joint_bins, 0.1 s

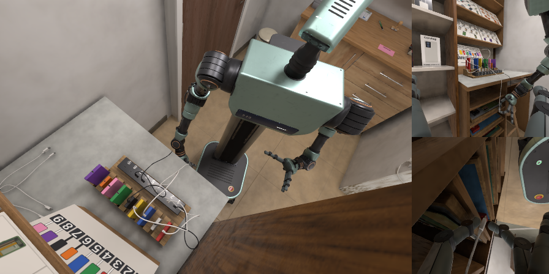R joints -24 13 60 103 -31 120, 260 -249 621, 55 42 -72, -81 48 -33, 54, tips 0 -8 146, 12 104 128, -12 21 147. L joints -54 22 95 147 -76 -60, 164 170 947, 56 -80 20, -81 -58 -5, 126, tips 0 96 132, 12 -103 128, -12 -103 128. Torso joints 807. Base. Camera 558 -167 1848, -44 -3 -90, -32 94 12

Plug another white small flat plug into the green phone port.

128 128 128 128 128 128 121 128 127 128 128 128 128 128 128 128 128 128 128 128 128 128 255 128 128 128 128 128 128 128 128 128 128 128 128 128
